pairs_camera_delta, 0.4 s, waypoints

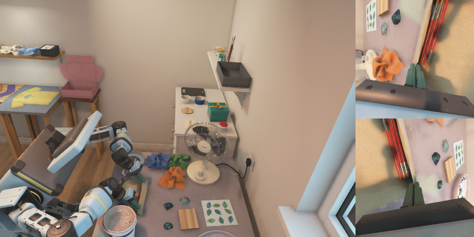R -211 459 1317, 58 65 49, 81 -48 -32, 2. L -203 364 1477, 58 76 31, -81 48 33, 2. Base. Camera 1129, 6 -85 -52

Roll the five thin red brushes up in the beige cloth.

R: position x=-16 y=+9 z=+6 rotation rx=-0.1 ry=+3.9 rz=-6.4 grip=+1 | L: position x=-15 y=+8 z=+6 rotation rx=-0.2 ry=+3.9 rz=-6.5 grip=+1 | base forward=+0 left=+0 turn_left=+0.0
